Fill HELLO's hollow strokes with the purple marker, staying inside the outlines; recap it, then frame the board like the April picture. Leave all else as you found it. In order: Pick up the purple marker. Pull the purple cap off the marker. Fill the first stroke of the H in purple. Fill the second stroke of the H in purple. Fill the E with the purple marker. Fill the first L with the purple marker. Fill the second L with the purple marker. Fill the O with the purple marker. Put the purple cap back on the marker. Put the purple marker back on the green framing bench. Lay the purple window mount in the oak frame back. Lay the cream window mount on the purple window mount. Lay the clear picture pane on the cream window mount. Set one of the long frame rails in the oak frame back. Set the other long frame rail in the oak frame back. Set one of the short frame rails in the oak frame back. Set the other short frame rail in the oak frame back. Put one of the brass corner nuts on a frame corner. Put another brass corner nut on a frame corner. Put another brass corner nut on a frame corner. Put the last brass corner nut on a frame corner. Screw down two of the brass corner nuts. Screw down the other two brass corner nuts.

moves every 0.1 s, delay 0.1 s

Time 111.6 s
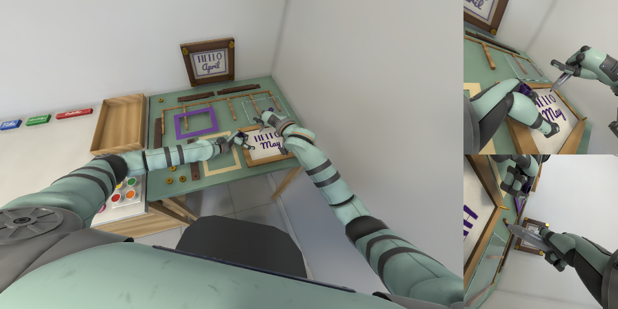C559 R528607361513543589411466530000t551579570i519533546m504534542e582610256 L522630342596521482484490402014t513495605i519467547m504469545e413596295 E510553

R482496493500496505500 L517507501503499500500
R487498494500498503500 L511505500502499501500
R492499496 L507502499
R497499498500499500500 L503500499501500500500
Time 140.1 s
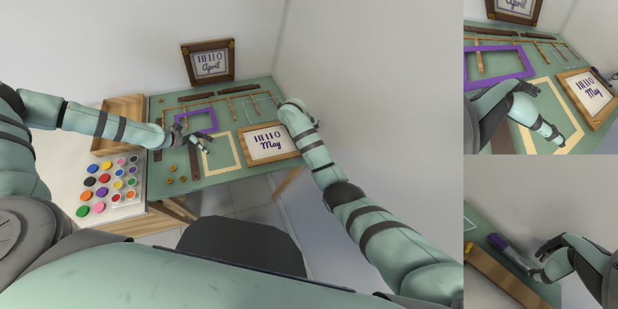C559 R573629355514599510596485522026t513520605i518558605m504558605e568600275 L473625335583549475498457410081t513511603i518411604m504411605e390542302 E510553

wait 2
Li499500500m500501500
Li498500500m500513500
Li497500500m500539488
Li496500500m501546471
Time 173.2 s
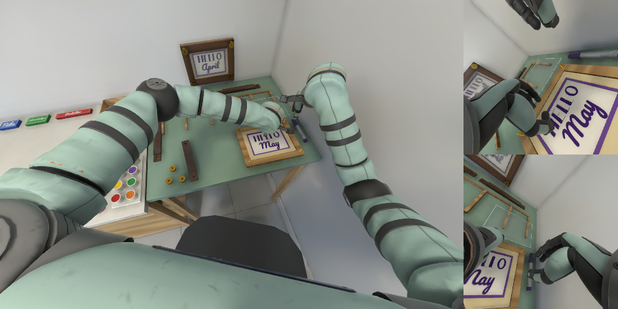C559 R552599351500600500527500596026t513520604i518558605m504558605e579596276 L530625353503600502487503401013t515478591i514442591m506464562e455557319 E510553

R498498499
hold
hold
hold
B504502500
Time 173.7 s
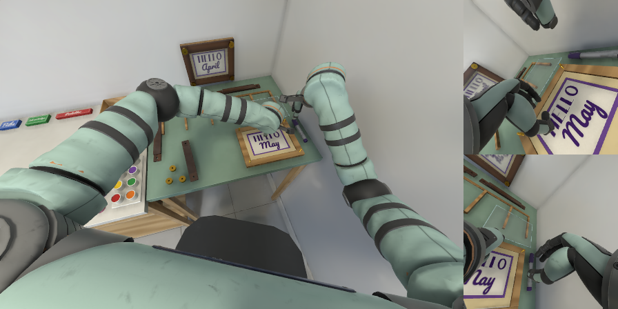C559 R552599351500600500527500596026t513520604i518558605m504558605e579596276 L530625353503600502487503401013t515478591i514442591m506464562e455557319 E510553

B514508501
B528516501
B538522501
B541524502
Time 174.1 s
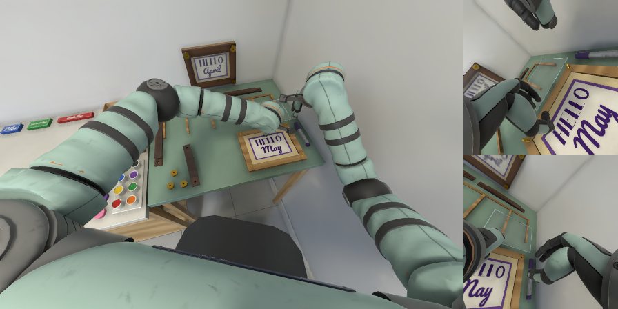C559 R551599352500600500527500596026t513520604i518558605m504558605e579595275 L530625354503600502487503401013t515478591i514442591m506464562e456557318 E510553

B536522502
B526515501
B511506501
hold
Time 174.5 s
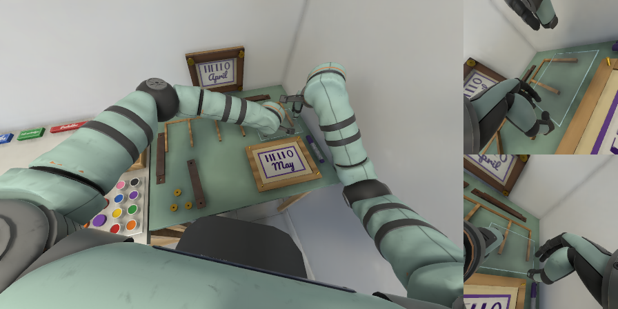C560 R552599349500600499527501596026t513520604i518558605m504558605e580596272 L531625351504600501487502401013t515478591i514442591m506464562e456556315 E510553

L503495492501500501500
hold
hold
hold
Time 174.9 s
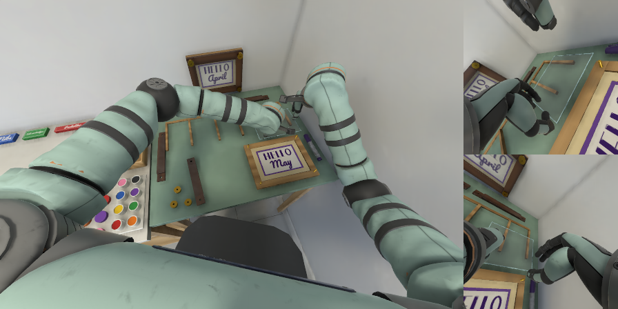C559 R552599351500600500527500596026t513520604i518558605m504558605e579596276 L530625354503600502487503401013t515478591i514442591m506464562e455557319 E510553

hold
hold
hold
hold
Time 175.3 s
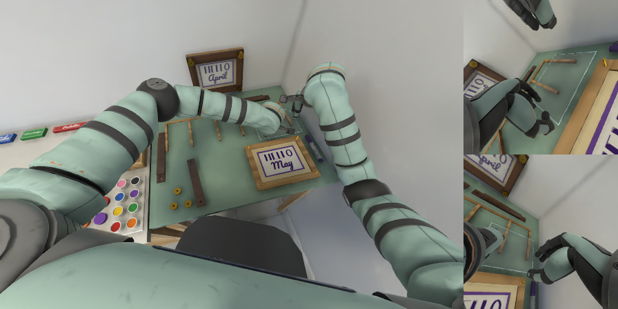C559 R552599351500600500527500596026t513520604i518558605m504558605e579596276 L530625353503600502487503401013t515478591i514442591m506464562e455557319 E510553

hold
Rt500497501i499505501m500497498
Rt500487502i498515502m500486488
Rt500477500i496524500m501480474
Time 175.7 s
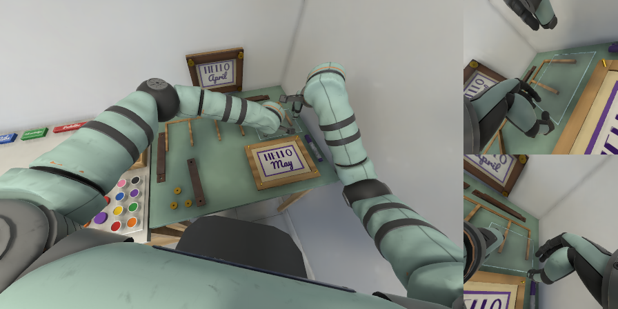C559 R552599351500600500527500596034t512513606i517569607m504549598e579596276 L530625353503600502487503401013t515478591i514442591m506464562e455557319 E510553

Rt500474498i496524497m501482467
Rt500481497m501493474
Ri498508498m501500484
Rm500500492
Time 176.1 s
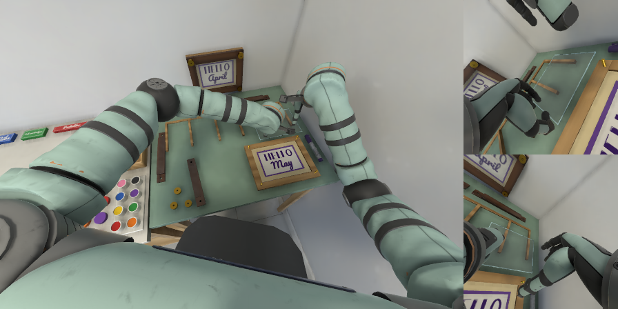C559 R552599351500600500527500596059t512491604i513588604m505537567e579596276 L530625353503600502487503401013t515478591i514442591m506464562e455557319 E510553

Rm500499495
R501500500t500506501i500497501 L499498501500501500500t499503500i499498500
R506507507500501500500t500510498i500493501m500500499 L495499512501507500500t499509500i499492500
R511514514499502500500t500513493i500488494 L490500524501513500500i499493500
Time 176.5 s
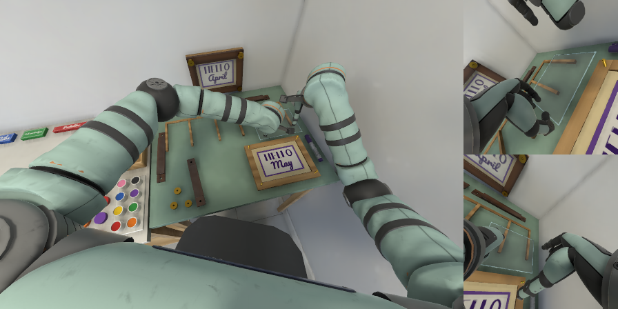C559 R554601353500600499528501596049t512498603i513582606m505536562e580595276 L529625357503600503480503402021t514484591i514437592m506464562e454557320 E510553

R513517518498502501500t500513488i500489491 L488500529501516501500
R514519519499502501500t500511489i500492488 L488500530502517501500
R515518518499503500500t500505493i500493490 L489500530502517500500
R515517517t500503497i500498494 L489501527501516500500
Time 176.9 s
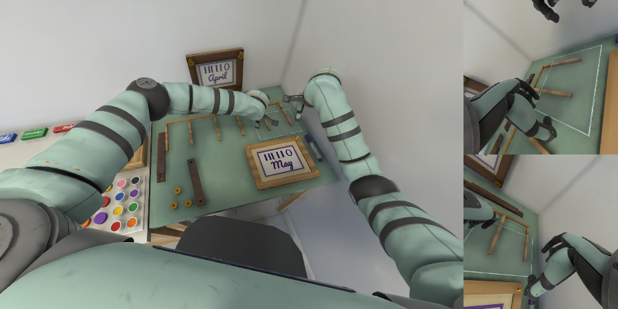C559 R560609361499600497531504595031t513510592i513570595m505537563e582593277 L525626369502600504458504409025t514487591i513435592m506464562e449557320 E510553

R514518517500502501500t500502499i500497497 L492508519501511500500
R514518517499503501500i500501500 L495514511501506500500
R515518518t501503499i501496499m500500499 L497513505501503500500
R514518518500502500500t500502499i500498499m501500500 L498507502501502500500
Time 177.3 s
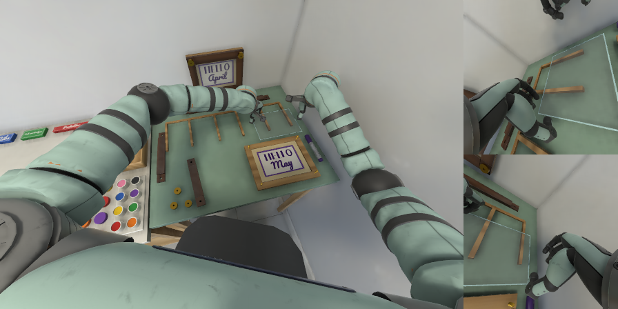C559 R566618369498600494534506594028t513512591i513568592m505537562e582589280 L523631376503600504448505415026t514487591i513435592m506464562e449561319 E510553

R514518517500503500500t500503499i500497499 L499502499
R512519516499502501500t500499500i500499500 L499500498
R508519511t500499500
R503519504m499500500
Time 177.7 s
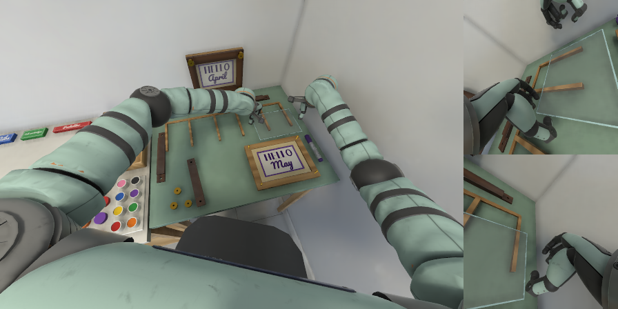C559 R572628376497600493536508593026t513513590i513565591m506537562e580585284 L523632376503600505447505415026t514487591i513435592m506464562e449562319 E510553

R501514501
R501508500500501500500
R500503499
hold
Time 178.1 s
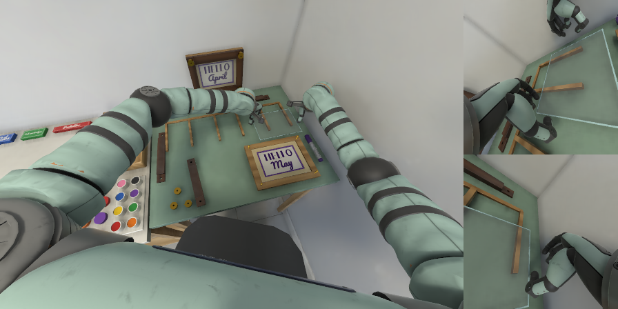C559 R572632377497600493537508593026t513513590i513565591m505537562e579585284 L523632376503600505447505415026t514487591i513435592m506464562e449562319 E510553

hold
hold
hold
R498506498 L500507499
R496513498501500499500 L501514499
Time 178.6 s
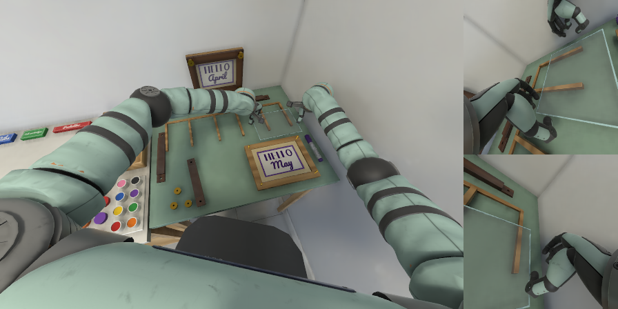C559 R572633377497600493537508593026t513513590i513565591m505537562e578586284 L523634376503600505447505415026t514487591i513435592m506464562e450563319 E510553

R497514498 L501514498
R498510498 L501510499e509506497
R497504498 L502505499e509503498
R496500497 L503500499e508502498
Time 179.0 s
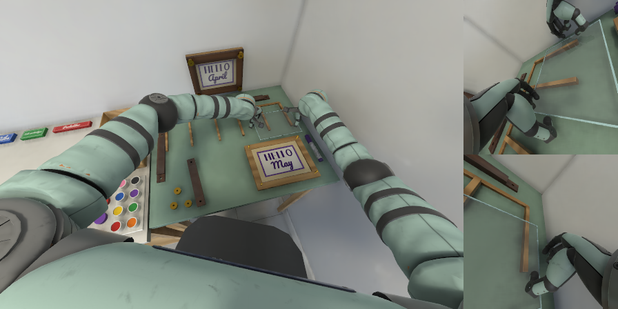C559 R571639376498600494537507593026t513513590i513565591m505537562e577587284 L524639376503600505447505415026t514487591i513435592m506464562e453565317 E510553

R495498497 L504498499
R495497497 L503498499
L502498499
R497498499i500499500 L501498499
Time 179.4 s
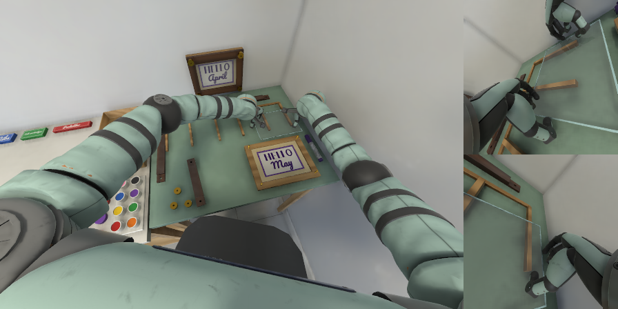C559 R570638376498600494537507592027t513513590i513567592m505537562e576587284 L525639376502600505447505415026t512488591i513435592m506464562e455566317 E510553

hold
Lt501499499
Ri500497500 Lt502498499
R498496499 L500496498
R498493498 L501493498
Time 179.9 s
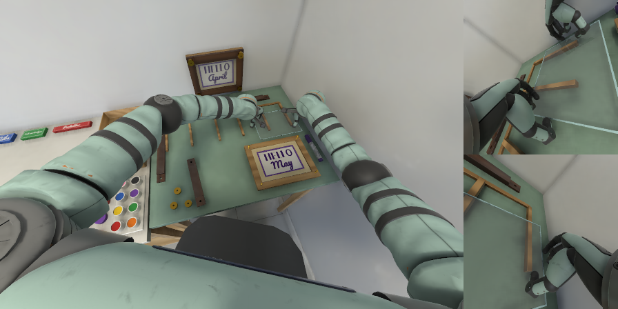C559 R569638376498600494538507592027t513513590i513567592m505537562e576587284 L525639376502600505447505415026t512487591i513435592m506464562e455566317 E510553

R497492498i501496499 L501492498
R497492498 L500492498t503499499
Ri501495498 L500493499
Ri501495498
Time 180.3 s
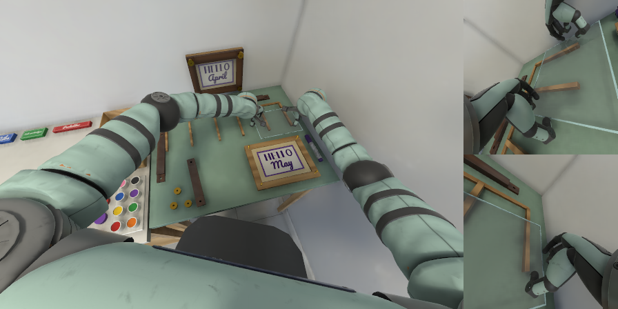C559 R569636376498600494538507592027t513513590i513568592m505537562e577587283 L525636377502600505447505415026t512487590i513435591m506464562e454564318 E510553

Ri501494498 Lt505499499
hold
Ri501494498 Lt505498499
R497497499 Lt505498499
Ri501493498
hold
R497496498 L502496497
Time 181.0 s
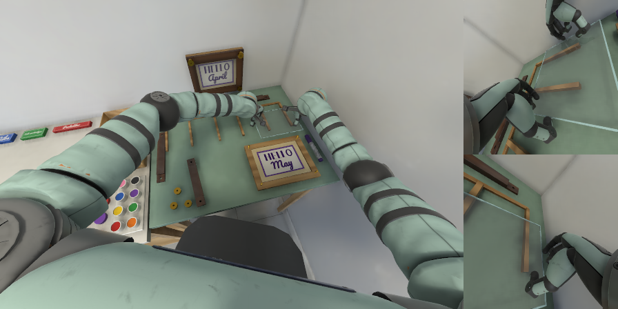C559 R570636376498600494538507592027t513513590i513567591m505537562e577587284 L525636377502600505447505415026t514487591i513435591m506464562e454564317 E510553

R497486498i501493498 L502486497
R497477496 L501476495
R496478486i501492498e511503493 L500477486
R495484475 L500483475t504498498
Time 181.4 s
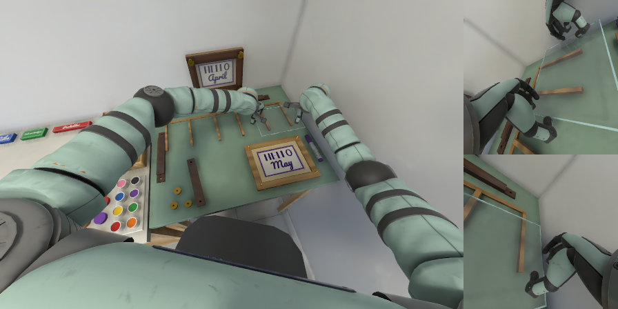C559 R570629372498600494538506592026t513513590i513566591m505537562e580588282 L524629373502600505447506415026t514487591i513435591m506464562e450560319 E510553

R495491468 L500491468
R495496465 L500496465
R495498464 L500498464499500499500e490498501
R494498463 L500498464t505498498
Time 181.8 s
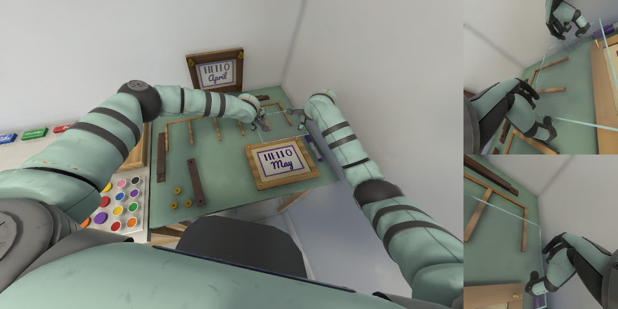C559 R569628360498600494538506592026t513513590i513566591m505537562e586597271 L524628360503600505447506416025t514487590i513435591m506464562e442558320 E510553

R494499463 L500498464
R494499464 L500498464
R494499464499500501500 L500498464
R494499463i502492497 L500498465500500500500
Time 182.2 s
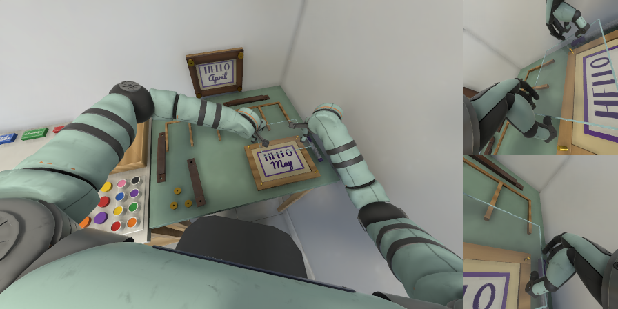C559 R568628343497600494539506592026t513513590i513566592m505537562e589604260 L523628343503600505446506416025t514487590i513435591m506464562e438560320 E510553

R494499463e505511475 L500498465e501502500
R494500465 L500499465
R495503469 L500502470499500500500
R495506475 L501505477
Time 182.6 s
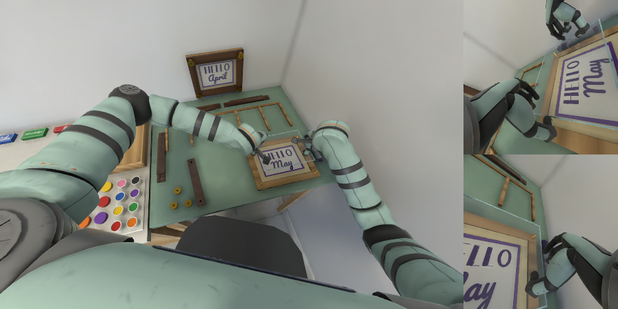C559 R567629330497600494539506592026t513513590i513566591m505537562e591609249 L522629331503600505446506416025t514487590i513435591m506464562e438562320 E510553

R495504486i502492498 L501503487
hold
L502498499
R496498499500499500500
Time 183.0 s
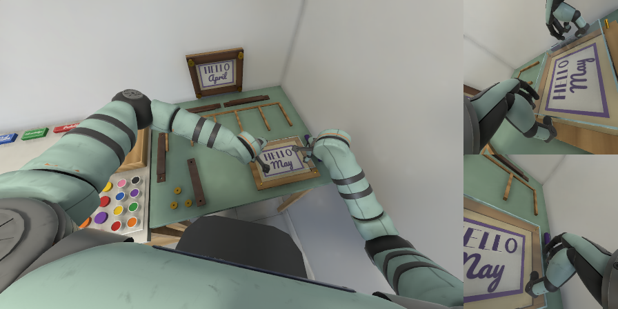C559 R567630327497600494539507592026t513513590i513566591m505537562e591610246 L522631328503600504445505416025t514487590i513435591m506464562e438564319 E510553

Ri502491498
hold
hold
R495509499505499500500 L501508500505499500500
R495518499508499500500 L501517500509499500500
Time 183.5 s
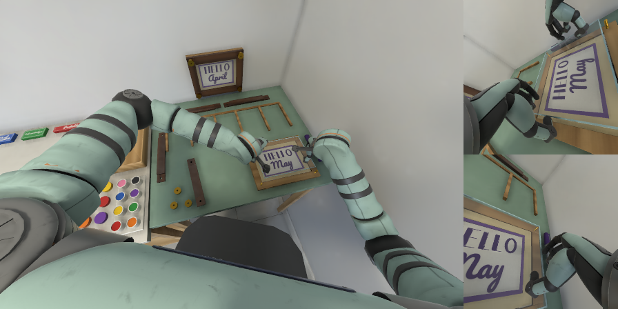C559 R567633327498600498540503592026t513513590i513566592m505537562e591611244 L522634328503600509446509417025t514487590i513435591m506464562e438565319 E510553

R496515498506498500500 L502514499
R496509497 L502508499503499499500
R494503497 L500503498e503502500
R493500496i502492497 L499499496e503499501
